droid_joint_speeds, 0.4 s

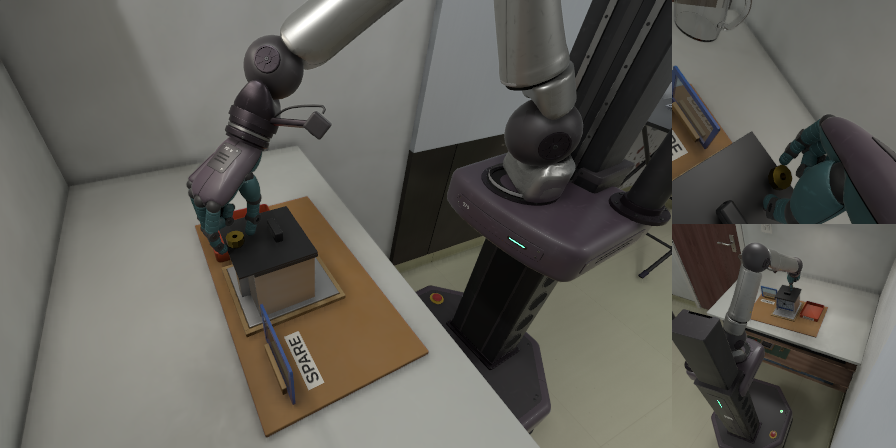R joints 34 28 19 98 28 30 -61, 581 -89 895, -1 0 -100, 93 36 -1, 22, tips 15 21 124, 15 72 126, 6 43 74, -10 40 66, -21 39 59. Torso joints 574. Camera 658 313 1240, -40 -66 -63, -87 50 3

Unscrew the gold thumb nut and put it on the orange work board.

[-1.41, -0.10, -1.38, 0.17, -0.70, -0.34, 2.10, 0.77, 0.000, 0.000, 0.000, 0.000, 0.000, 0.000, 0.000, 0.000, 0.000, 0.000, 0.000, 0.000, 0.000, 0.000, 0.000, 0.000]
